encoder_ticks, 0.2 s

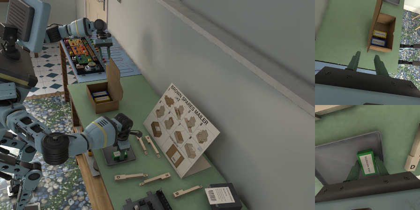R joints 122 69 -92 88 90 -87 23, 525 -478 23, -1 -1 -100, -6 -100 1, 42. L joints 129 29 -76 56 114 -91 -59, 656 164 205, -1 -54 -84, -100 2 0, 41. Torso joints 321. Base. Camera 174 -1268 1017, 44 66 -61, 88 -45 14
3432,2828,997,3049,3067,1056,2310,42,3514,2375,1181,2687,3347,1017,1375,41,321,0,0,2048

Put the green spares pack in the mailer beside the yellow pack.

3433,2828,998,3049,3067,1055,2309,37,3514,2375,1181,2687,3347,1017,1375,41,321,0,0,2048
